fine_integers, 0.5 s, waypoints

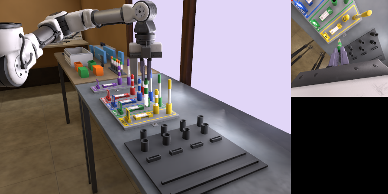R 668 -80 999, 0 -1 -100, 81 -59 1, 9. Base. Camera 147 -703 1239, 60 72 -36, 77 -64 -1
66811,-7997,99947,27911,14184,-17,868,0,0,0

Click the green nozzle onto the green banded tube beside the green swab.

77492,4012,97698,27917,14195,77,0,-5,0,0
